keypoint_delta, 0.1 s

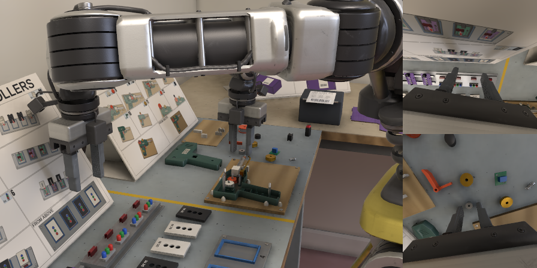R 97 476 1131, 0 100 0, 89 0 -45, 31. L -212 395 802, 0 100 0, 49 0 87, 52. Base. Camera 495, 0 36 93, 100 1 0

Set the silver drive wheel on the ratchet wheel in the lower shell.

R500501500500501500500501500 L500500500 B500500500
